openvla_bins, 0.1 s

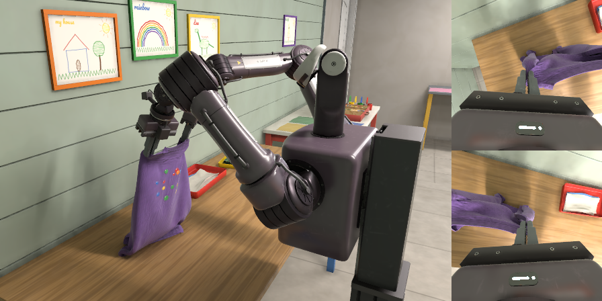R -140 -44 1248, -36 79 49, 22 -44 87, 2. L -232 4 1102, -37 79 48, 74 -6 66, 4. Base. Camera 1486, 0 -95 -31

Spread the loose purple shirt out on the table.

135 136 126 127 128 127 0 134 136 126 127 129 126 15 128 128 128
